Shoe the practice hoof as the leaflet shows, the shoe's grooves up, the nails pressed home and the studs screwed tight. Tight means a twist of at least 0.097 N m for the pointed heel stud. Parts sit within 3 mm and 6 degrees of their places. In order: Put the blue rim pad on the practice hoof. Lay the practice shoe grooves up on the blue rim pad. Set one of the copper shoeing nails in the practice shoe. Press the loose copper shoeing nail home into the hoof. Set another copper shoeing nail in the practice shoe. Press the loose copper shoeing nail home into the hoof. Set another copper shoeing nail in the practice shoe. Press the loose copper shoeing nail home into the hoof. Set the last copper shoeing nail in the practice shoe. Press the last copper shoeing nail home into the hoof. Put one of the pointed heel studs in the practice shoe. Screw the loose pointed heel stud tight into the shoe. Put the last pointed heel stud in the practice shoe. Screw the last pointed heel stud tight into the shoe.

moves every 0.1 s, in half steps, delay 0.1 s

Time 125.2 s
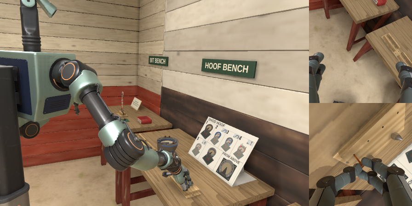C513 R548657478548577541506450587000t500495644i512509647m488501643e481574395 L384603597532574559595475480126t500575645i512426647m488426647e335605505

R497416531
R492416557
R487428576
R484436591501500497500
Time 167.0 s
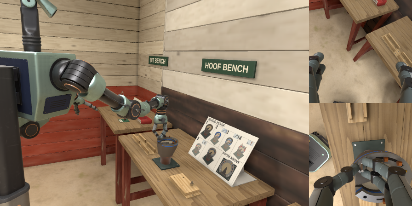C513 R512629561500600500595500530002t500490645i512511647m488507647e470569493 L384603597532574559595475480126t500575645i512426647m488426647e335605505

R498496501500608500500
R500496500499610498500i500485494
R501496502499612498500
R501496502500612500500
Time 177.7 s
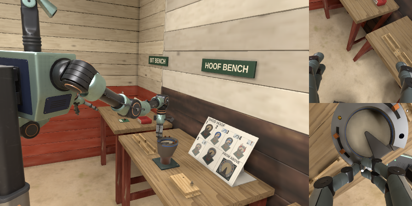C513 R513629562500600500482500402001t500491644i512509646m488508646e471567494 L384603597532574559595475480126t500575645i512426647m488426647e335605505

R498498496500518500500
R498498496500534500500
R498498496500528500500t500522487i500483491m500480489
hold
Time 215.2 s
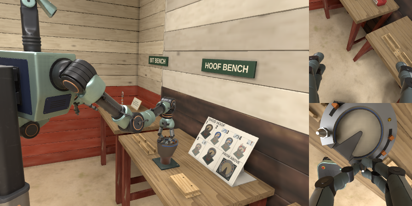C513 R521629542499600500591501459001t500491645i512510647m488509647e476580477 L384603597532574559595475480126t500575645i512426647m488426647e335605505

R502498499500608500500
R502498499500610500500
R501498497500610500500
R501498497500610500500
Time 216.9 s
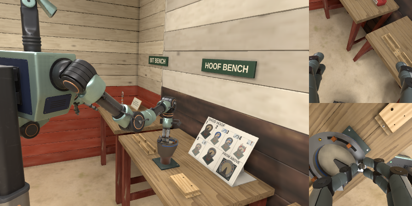C513 R523628542500600500484500401009t500487646i512514646m488513647e476579478 L384603597532574559595475480126t500575645i512426647m488426647e335605505

R495498498500388500500m500504500
R496498497500388500500m500501500
R495498496500388500500
R497498495500388500500
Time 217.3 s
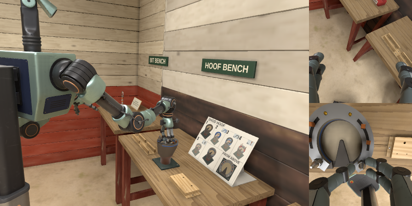C513 R522628542500600500560500420018t500482645i512517646m488517646e476580478 L384603597532574559595475480126t500575645i512426647m488426647e335605505

R497498495500388500500
R497498495500386500500
R497498495501386502500
R500498496501388502500
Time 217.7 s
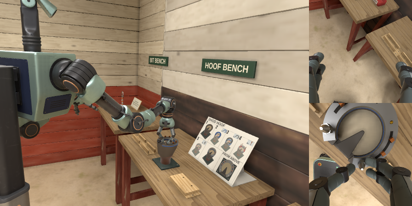C513 R522628541500600500599500487018t500482645i512517646m488517646e476580477 L384603597532574559595475480126t500575645i512426647m488426647e335605505

R500498496500388500500
R500498496502386499500
R500496496500384500500
R503496496500386500500
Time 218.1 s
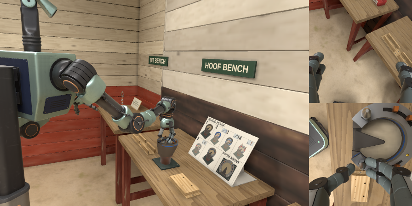C513 R522628541500600500579500561018t500482645i512517646m488517646e476580476 L384603597532574559595475480126t500575645i512426647m488426647e335605505

R501498497500386500500
R501498497500386500500
R502498499500386500500
R502498499500386500500
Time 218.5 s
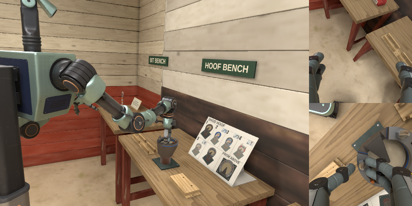C513 R523628540500600500511500599018t500482645i512517646m488517646e476580476 L384603597532574559595475480126t500575645i512426647m488426647e335605505

R500500500500386500500
R500500500500386500500
R499500503500386500500
R499498503500388500500
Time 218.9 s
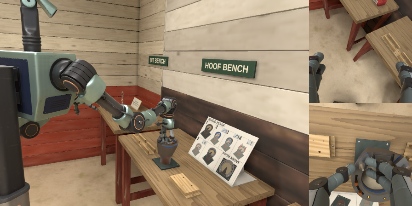C513 R523628541500600499437500577018t500482645i512517646m488517646e477579477 L384603597532574559595475480126t500575645i512426647m488426647e335605505

R499498503502386499500
R498500501500386500500
R497502499500394500500
R496500502500432500500
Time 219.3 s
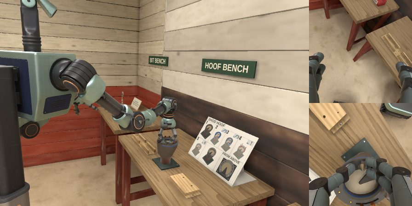C513 R523629542500600500400500499018t500482645i512517646m488517646e476579478 L384603597532574559595475480126t500575645i512426647m488426647e335605505

R497498499500474500500
hold
R498496496500500500500
Rt500503500i500496500m500496500
Rt500504500i500495500m500495500
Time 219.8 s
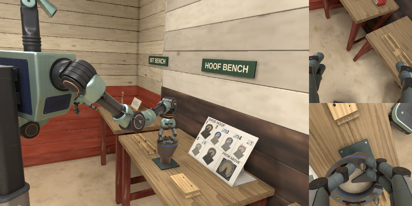C513 R523629542500600500401500488018t500482645i512517646m488517646e476579478 L384603597532574559595475480126t500575645i512426647m488426647e335605505

R499498498t500504500i500495500
Rt500504500i500495500m500495500
Rt500504500i500495500m500495500
Rt500504501i500500499m500495500
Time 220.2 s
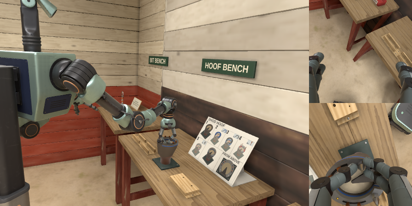C513 R523629542500600499401500488009t500486645i512512647m488512647e476579478 L384603597532574559595475480126t500575645i512426647m488426647e335605505

Rt500499500i500501499m500494499
Rm500494500
Rt500506497i500494498m500495498
Rt500516494i500487496m500489495
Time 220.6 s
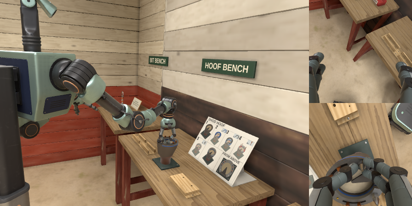C513 R523629542500600500401500488007t500487645i512513646m488509648e476579478 L384603597532574559595475480126t500575645i512426647m488426647e335605505

R499498498500504500500t500519491i500485494m500486492
R498498496500522500500t500517492
R498498496500546500500
R498498496500574500500m500488494
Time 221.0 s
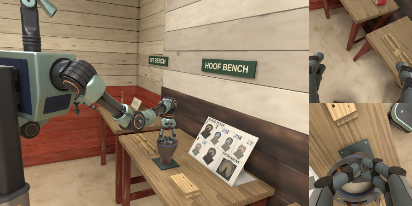C513 R523629542500600499400500494001t500490645i512510646m488507646e476579478 L384603597532574559595475480126t500575645i512426647m488426647e335605505

R497498495500598500500
R497498495500608500500
R497498495500610500500t500517491i500486494m500488494
R497498495500614500500t500519490i500485493m500487493
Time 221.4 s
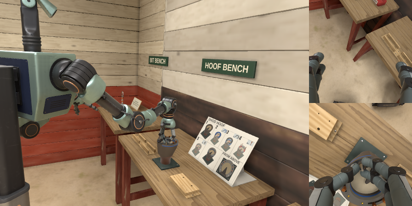C513 R523629541500600499421500561001t500491645i512510646m488507646e477579477 L384603597532574559595475480126t500575645i512426647m488426647e335605505

R495498496500612500500t500521488i500483492m500485492
R495498496500614500500t500522488i500482492m500484492
R495498496500614500500t500523487i500481491m500483491
R495498498499612498500
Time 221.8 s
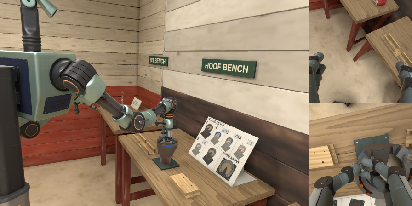C513 R523629541499600500478500598000t500491644i512510646m488507646e477580477 L384603597532574559595475480126t500575645i512426647m488426647e335605505

R495498498499612498500t500522487
R495498498500612500500t500517491i500485494m500487494
R496498500500612500500m500488494
R496498500500614500500t500515492i500486494
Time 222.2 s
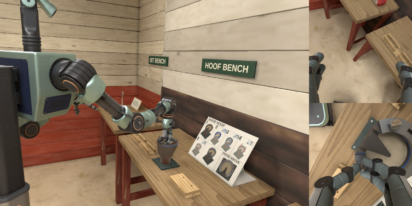C513 R522629541500600500554500584000t500491644i512510646m488506646e476580476 L384603597532574559595475480126t500575645i512426647m488426647e335605505

R496498500500614500500
R496498502500612500500t500518490i500485493m500487493
R498498501500612500500t500516492i500486494m500489495
R498498501500612500500t500517491m500488494
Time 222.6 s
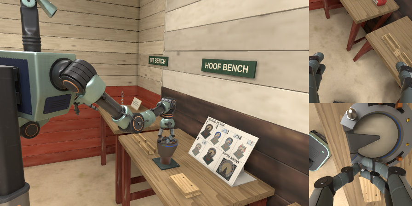C513 R522629541500600500598500521000t500491644i512510646m488506646e476580477 L384603597532574559595475480126t500575645i512426647m488426647e335605505

R498498501500614500500t500516492m500489495
R498498501500614500500
R500498500500612500500
R500498500500612500500
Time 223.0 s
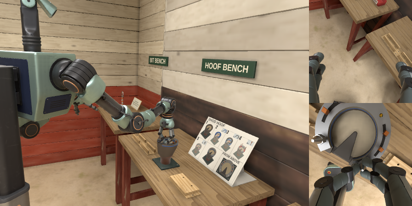C513 R522629542500600500583500445000t500491645i512510646m488506646e476580477 L384603597532574559595475480126t500575645i512426647m488426647e335605505

R500498500499612498500
R502498499499612498500
R502498499500608500500
R501498497500582500500
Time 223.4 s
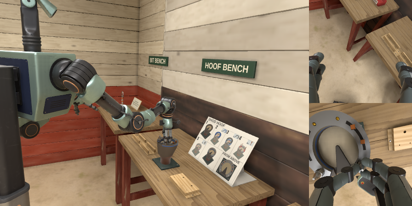C513 R522629542500600500510500400000t500491645i512510646m488507646e476579478 L384603597532574559595475480126t500575645i512426647m488426647e335605505

R499498498500554500500t500518490i500486494m500486493
R499498498500526500500t500521489i500484493m500483492
Rt500523487i500483492m500481490
hold
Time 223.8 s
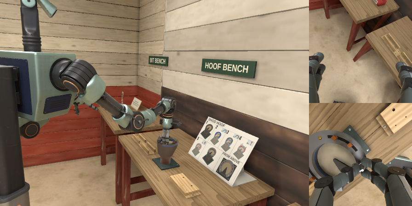C513 R522629542500600500477500403000t500491645i512509646m488508646e476579478 L384603597532574559595475480126t500575645i512426647m488426647e335605505

Rt500522487
R498498496500504500500t500523487
R498498496500520500500
R499500498500534500500
R499500498502530499500
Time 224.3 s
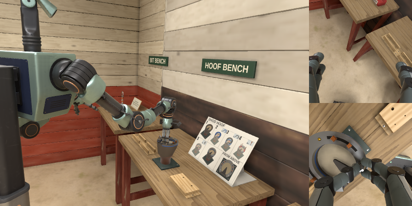C513 R523629542500600500473500404000t500491644i512509646m488508646e476579478 L384603597532574559595475480126t500575645i512426647m488426647e335605505

hold
Ri500482491m500479489
hold
Rt500518491i500487494m500484493
Rt500506497i500495498m500494498
Rt500499500i500501500m500501500
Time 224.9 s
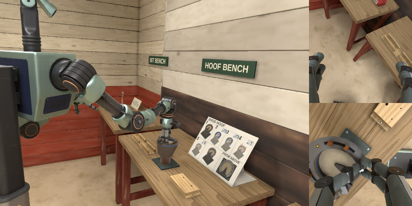C513 R523628542501600500461500408001t500491645i512509646m488509646e476579478 L384603597532574559595475480126t500575645i512426647m488426647e335605505

Rt500498500i500502500m500502500
R496500497t500497500i500504500m500503500
Rt500496500i500505500m500504500
Rt500487500i500515500m500513499
